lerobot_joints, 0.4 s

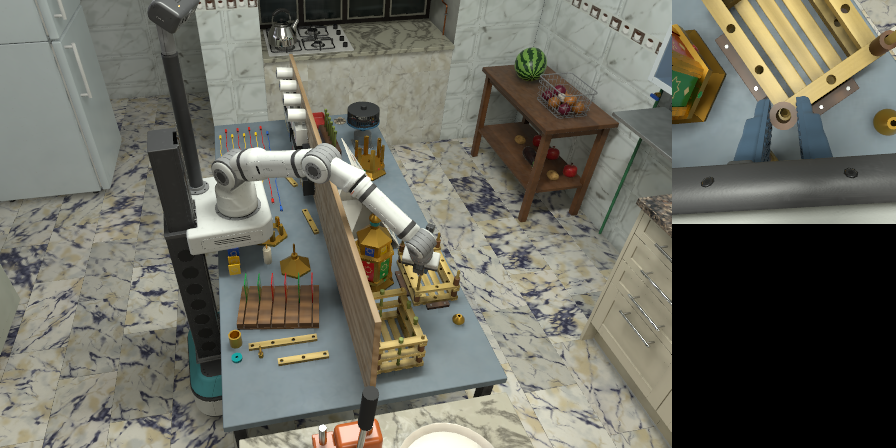R joints 47 62 58 29 69 65, 599 -438 172, 26 38 -89, 82 -57 0, 19. Torso joints 600. Base. Camera 11 -1532 1369, 20 74 -64, 97 -26 0
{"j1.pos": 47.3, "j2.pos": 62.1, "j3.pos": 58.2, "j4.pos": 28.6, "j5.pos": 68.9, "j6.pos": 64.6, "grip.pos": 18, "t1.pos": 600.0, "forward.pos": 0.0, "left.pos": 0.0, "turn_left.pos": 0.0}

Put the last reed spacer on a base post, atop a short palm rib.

{"j1.pos": 47.3, "j2.pos": 62.8, "j3.pos": 58.1, "j4.pos": 28.7, "j5.pos": 68.4, "j6.pos": 64.2, "grip.pos": 9, "t1.pos": 600.0, "forward.pos": 0.1, "left.pos": -0.1, "turn_left.pos": 0.0}
